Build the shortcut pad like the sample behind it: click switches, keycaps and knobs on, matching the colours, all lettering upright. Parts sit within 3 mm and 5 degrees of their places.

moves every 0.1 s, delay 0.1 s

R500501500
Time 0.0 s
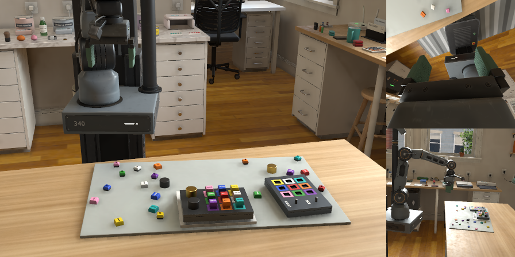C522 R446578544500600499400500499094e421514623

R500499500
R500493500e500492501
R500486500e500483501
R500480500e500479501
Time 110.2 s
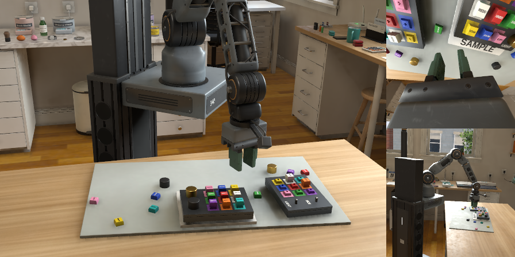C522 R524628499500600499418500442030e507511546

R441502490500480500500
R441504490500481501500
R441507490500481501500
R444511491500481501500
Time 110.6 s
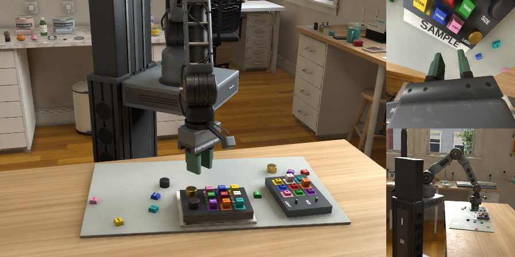C522 R497629495501600500439500421030e493512544

R453518492500484501500
R465524494500488501500
R479523496499493501500
R490520498
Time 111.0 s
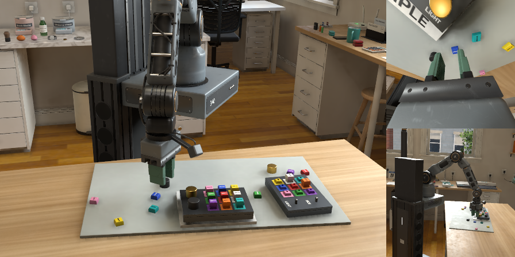C522 R479637492500600500457500410030e484519539

R497513499500499500500
R500506499
R500503500
hold
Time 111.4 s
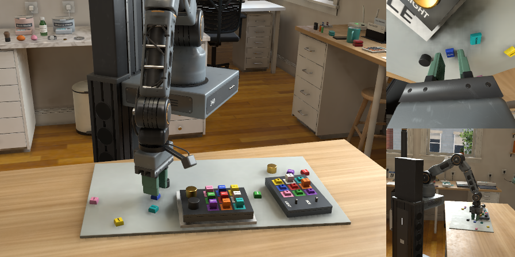C522 R477641491500600500459500409030e483521537

hold
hold
R501507500
R501512500
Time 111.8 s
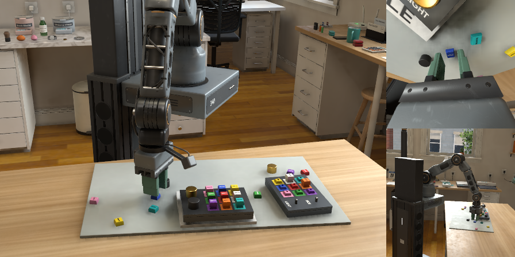C522 R477642492500600500459500409030e483522537

R500512500
R500510500
hold
hold
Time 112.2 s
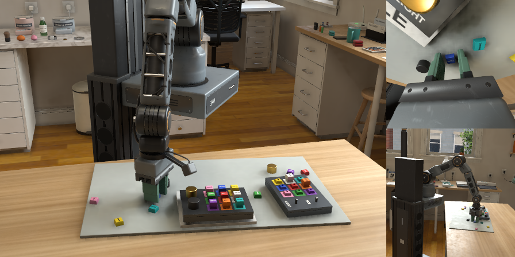C522 R477646492500600500459500409030e483525535

R500501500500500500470
hold
hold
hold
hold
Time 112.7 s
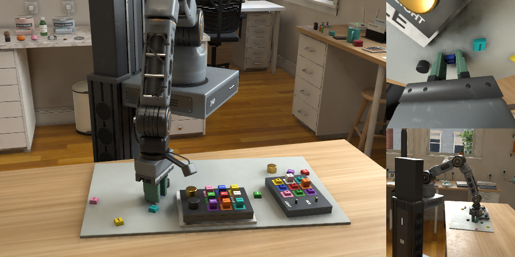C522 R477646492500600500459500409018e483525535

hold
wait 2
R501492500500501500500
R503481500500503500500
R511470501500511500500
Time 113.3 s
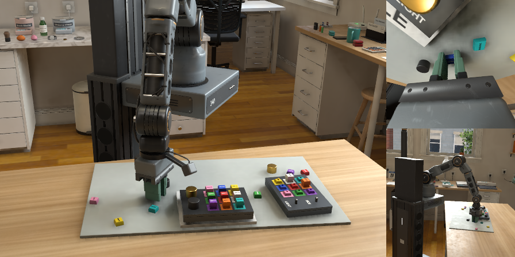C522 R478643491500600499458500409017e484522537

R521465501500520500500
R532470502500529500500
R538480502500535500500
R541489502500538500500
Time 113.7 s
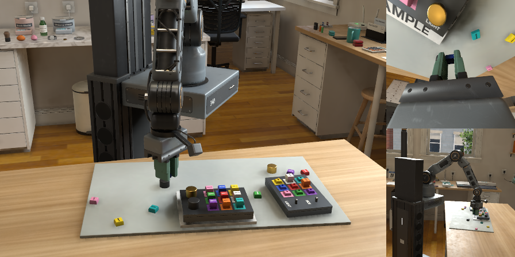C522 R489629492500600499429499429017e492512544

R541494503500538499500
R541498503500539499500
R540500502501539500500
R541501502501539500500
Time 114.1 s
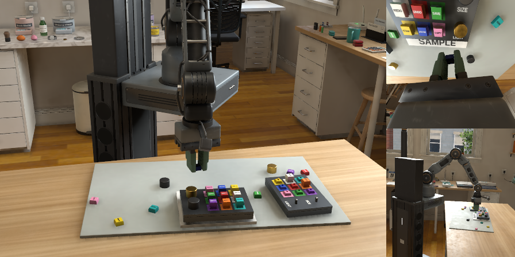C522 R507626493500600499402500480017e501511545

R541501502500538499500
R541501502499539499500
R540502502500539500500
R541502502500538500500
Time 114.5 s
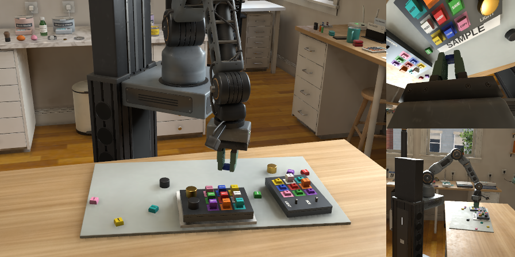C522 R525626494500600499407500538017e511513546

R541503503500539499500
R540504503500539499500
R539507502500538500500
R536510502500533500500
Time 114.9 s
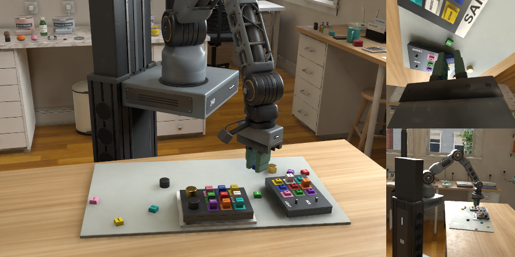C522 R543627495500600500444500583017e520517546

R529512502500528500500
R520514501499520499500
R512515500499512499500
R506511500500506500500
